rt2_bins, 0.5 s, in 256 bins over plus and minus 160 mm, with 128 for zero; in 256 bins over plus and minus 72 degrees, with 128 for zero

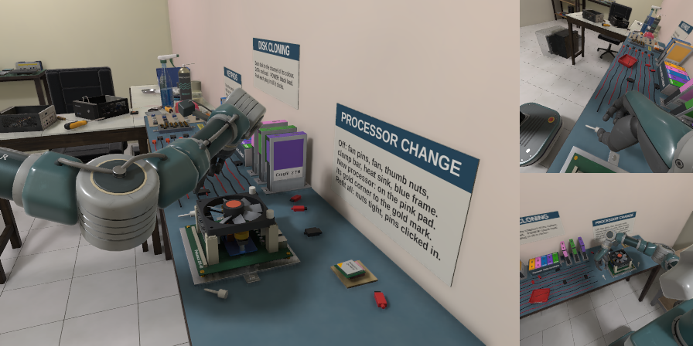R 518 0 79, -38 -4 -92, 4 100 -6, 7, tips 15 31 123, 16 62 124, 6 43 73, -10 40 65, -21 39 58. Base. Camera 371 -773 429, 34 86 -38, 93 -37 -1

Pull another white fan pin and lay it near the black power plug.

0 149 108 159 112 76 110 220 128 123 129 127 133 128 128 128 129 128 128 129 128 128 128 128 128 128
